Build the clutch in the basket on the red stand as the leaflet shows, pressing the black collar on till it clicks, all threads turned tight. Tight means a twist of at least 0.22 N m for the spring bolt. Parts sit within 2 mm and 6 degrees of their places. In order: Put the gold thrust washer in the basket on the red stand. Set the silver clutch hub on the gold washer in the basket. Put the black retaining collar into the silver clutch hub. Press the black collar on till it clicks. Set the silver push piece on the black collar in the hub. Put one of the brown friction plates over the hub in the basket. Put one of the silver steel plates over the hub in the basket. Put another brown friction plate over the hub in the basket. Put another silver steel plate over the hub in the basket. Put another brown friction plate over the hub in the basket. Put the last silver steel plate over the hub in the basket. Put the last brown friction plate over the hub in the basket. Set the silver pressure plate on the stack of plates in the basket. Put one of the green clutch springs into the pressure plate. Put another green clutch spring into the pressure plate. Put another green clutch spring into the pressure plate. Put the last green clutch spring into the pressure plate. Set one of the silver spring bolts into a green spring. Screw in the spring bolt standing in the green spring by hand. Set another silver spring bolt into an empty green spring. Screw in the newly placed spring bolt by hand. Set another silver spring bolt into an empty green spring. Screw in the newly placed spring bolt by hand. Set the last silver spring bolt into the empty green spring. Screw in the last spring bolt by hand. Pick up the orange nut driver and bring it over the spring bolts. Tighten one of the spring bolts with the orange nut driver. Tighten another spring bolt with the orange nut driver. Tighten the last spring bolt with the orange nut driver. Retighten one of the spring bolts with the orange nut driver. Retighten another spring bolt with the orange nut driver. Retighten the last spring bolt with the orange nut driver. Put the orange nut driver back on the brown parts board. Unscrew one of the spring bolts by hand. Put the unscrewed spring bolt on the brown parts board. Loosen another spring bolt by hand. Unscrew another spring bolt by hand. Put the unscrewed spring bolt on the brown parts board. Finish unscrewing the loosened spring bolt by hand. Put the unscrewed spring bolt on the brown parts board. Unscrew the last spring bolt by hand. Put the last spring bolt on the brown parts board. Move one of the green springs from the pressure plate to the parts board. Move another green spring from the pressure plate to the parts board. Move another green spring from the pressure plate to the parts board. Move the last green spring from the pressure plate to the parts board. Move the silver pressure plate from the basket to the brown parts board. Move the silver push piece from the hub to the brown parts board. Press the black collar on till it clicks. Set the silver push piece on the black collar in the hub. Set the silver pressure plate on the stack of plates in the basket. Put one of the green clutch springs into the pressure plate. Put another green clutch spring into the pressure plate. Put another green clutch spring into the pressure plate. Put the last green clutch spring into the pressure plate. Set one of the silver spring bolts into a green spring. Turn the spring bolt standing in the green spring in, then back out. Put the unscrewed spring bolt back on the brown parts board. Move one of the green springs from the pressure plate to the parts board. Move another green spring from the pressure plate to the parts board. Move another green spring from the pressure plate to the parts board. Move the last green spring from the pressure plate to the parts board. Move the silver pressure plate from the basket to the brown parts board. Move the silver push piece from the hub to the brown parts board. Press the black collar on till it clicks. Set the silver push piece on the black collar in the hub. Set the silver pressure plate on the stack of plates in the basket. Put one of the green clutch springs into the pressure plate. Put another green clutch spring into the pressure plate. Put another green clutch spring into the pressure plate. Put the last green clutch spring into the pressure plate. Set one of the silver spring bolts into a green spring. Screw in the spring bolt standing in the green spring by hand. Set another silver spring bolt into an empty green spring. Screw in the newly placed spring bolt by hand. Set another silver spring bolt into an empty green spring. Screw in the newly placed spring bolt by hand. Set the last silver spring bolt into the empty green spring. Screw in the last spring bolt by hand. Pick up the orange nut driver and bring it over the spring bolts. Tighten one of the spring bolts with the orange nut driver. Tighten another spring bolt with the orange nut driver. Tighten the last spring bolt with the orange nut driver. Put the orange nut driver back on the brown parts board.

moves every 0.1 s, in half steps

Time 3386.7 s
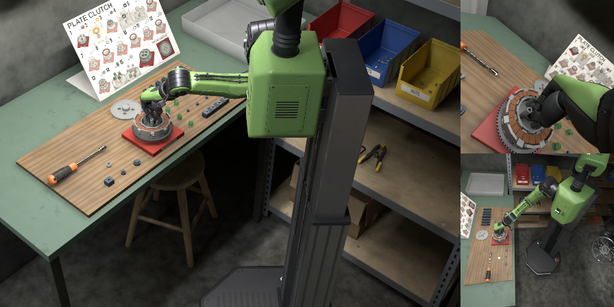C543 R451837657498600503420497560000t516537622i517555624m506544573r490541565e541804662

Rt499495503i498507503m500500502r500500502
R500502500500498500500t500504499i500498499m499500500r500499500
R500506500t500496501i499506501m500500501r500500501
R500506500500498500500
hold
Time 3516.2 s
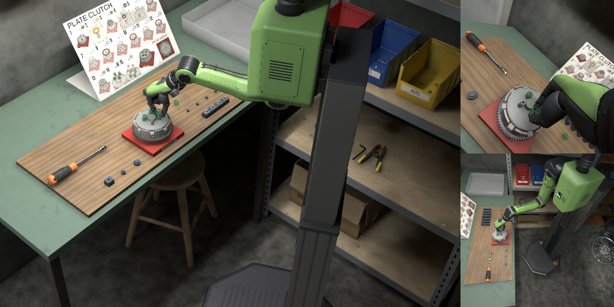C543 R456832658500600499410500544005t515531625i516557626m507545564r490542558e550790635

R500504498
hold
hold
hold
R500500500
hold
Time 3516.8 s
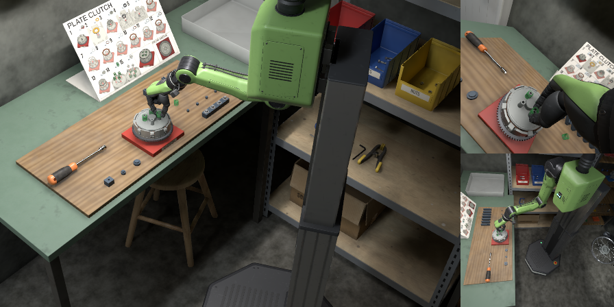C543 R456832658500600499410500544005t515531625i516557626m507545564r490542558e550790635

hold
hold
hold
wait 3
Rt501506498i501494498
Rt500502500i500498500
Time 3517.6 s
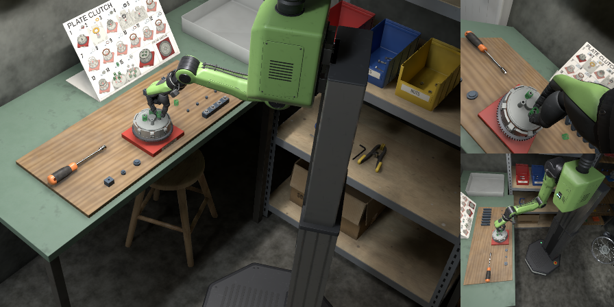C543 R456832658500600499410500544005t515531625i516557626m507545564r490542558e550790635

Rt500499500i500501500
Rt500498500i500502500
Rt501497500i500503500
Rt500496500i499505500m500500501
Ri499508499m500498503r500499504
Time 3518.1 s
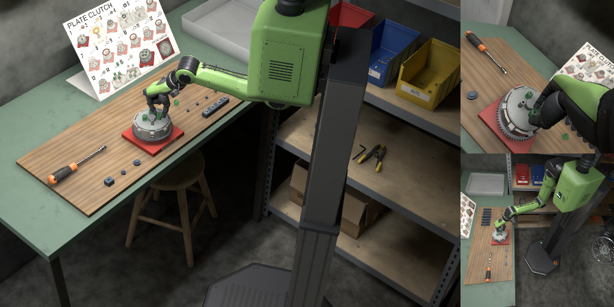C543 R456832658500600499410500544010t516527625i516560626m507545564r490542558e550790635

Rt500501500m500498505r500499505
Rt500503499i500504499m500498505r500498506
Ri499500500m499501506r500499504
R500496500i500499500r500499503
R500488500t500501500m500501504
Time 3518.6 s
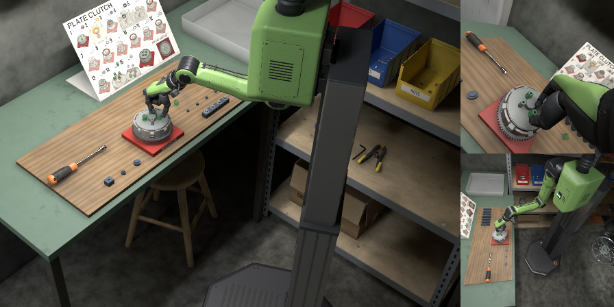C543 R456831657500600499410501544010t515529624i515565625m506543572r490540565e550790635

R502478502500502500500t500497500i500503500r500500501
R505470514500506500500
R510472532500514500500
R515496559500522500500i500501500
R522524579500528498500
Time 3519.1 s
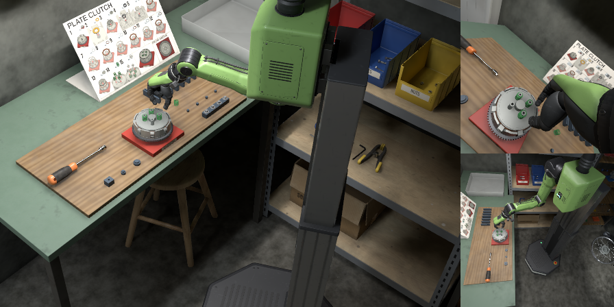C543 R458826664500600499415500552014t515526624i515568625m507543574r490540566e551789641

R527538591500530498500
R527540595502530500500
R529540597502530500500
R531536594502532500500
R529532589502530502500
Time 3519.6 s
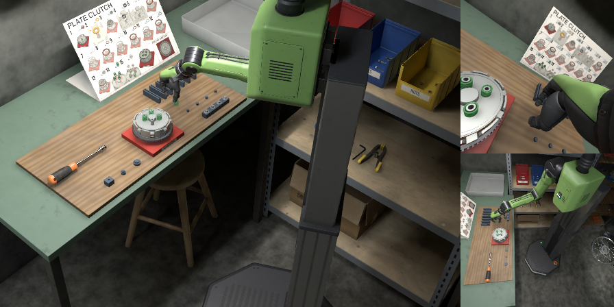C543 R465837687501600499432501573014t515526624i515568625m507543574r490540566e554784655

R526528579502526502500
R521520559502518500500
R514510537502512500500
R509504518
R504500506
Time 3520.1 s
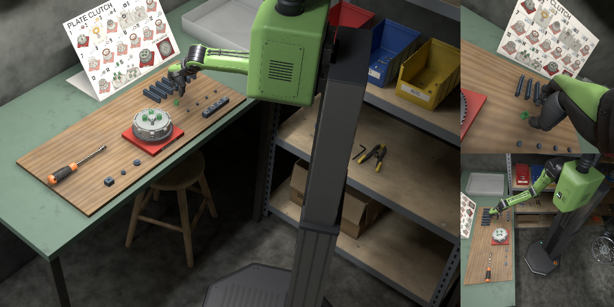C543 R469842700500600500444500583014t515526624i515568625m507543574r490540566e555781660

R502500500500500500500
R500498500
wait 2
R500502500
R496512498500496500500
R492524498500494500500
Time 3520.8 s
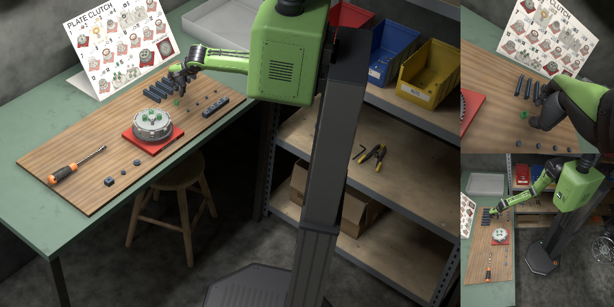C543 R469843700500600500443500582014t515526624i515568625m507543574r490540566e554781660

R492536498500490500500
R492544496500490500500
R494540496500490500500
R496528498
R500514500
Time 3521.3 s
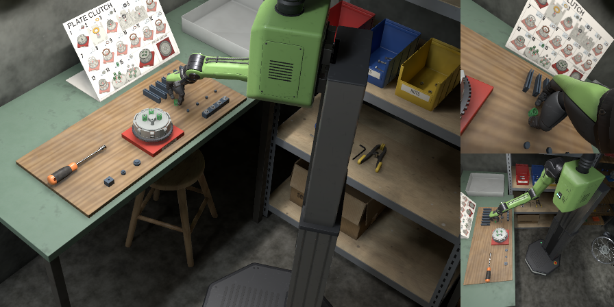C543 R468852700500600500437500578014t515526624i515568625m507543574r490540566e551783658

hold
hold
Rt500503500i500496500
Rt500504500
Rt500504500i500495500
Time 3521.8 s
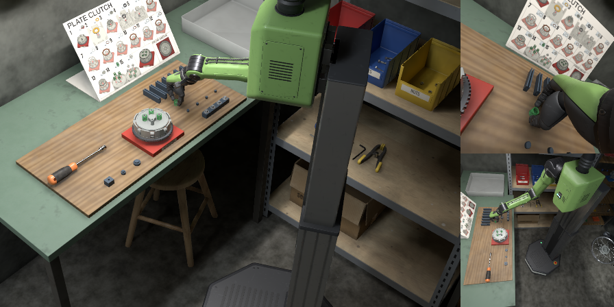C543 R468852700500600500437500578010t515529624i515565625m507543574r490540566e551783657

Rt499504500i500495500
Ri500495500
Rt500503500i501495500
Rt501500500i500498500
Rt501505498i501495498m500500498r500500499
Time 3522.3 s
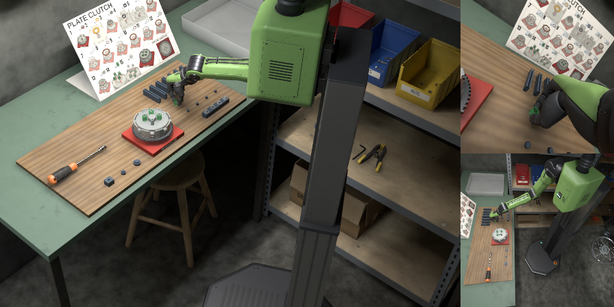C543 R468852700500600500437500578006t515531624i516561626m507543574r490540566e551783658

Rt501507498i501493498m500500497r500500497
R500490500t500508498i501493498m500500497
R500476498500502500500m500500497r500500497
R498464494500504500500t500506499i501494498m500500497r500500497
R493460484500502500500t501504499i501496499m500500497
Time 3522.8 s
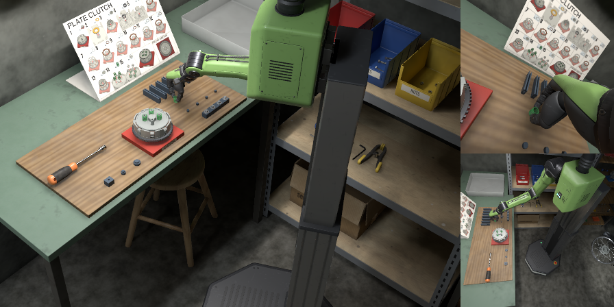C543 R467847699500600500438500579005t515532624i516560625m507544570r490540561e552782658

R484458461500492500500m500500497r500501498
R477456439502482498500
R471454419502474498500i500496499
R471452411502470500500
R473452405502468500500
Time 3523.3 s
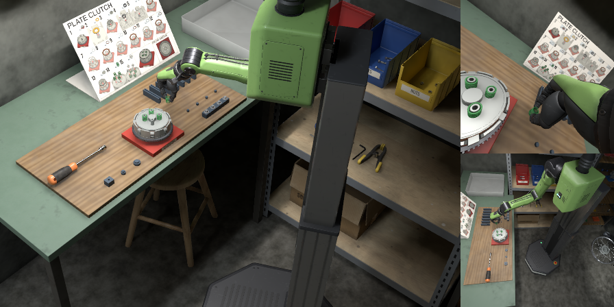C543 R461835682500600502424499565005t515532624i516560626m507544567r490541560e553785653

R473454405500468500500
R471456405500470498500
R471460405498470500500t501505499i501494498
R469470408498470500500t500504499i500495498
R471482415496474500500m500500501
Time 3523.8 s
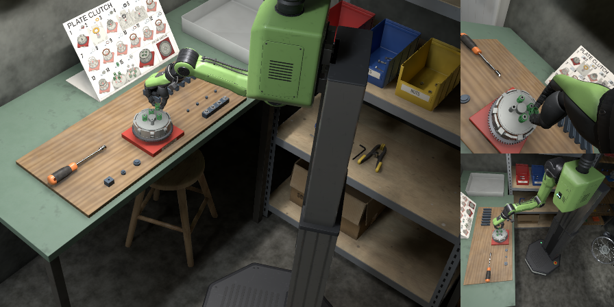C543 R454825659500600502410500543005t515532624i516560625m507544567r490541560e549789638

R478492435496480500500i500496499
R486498457498486500500
R493500478
hold
hold
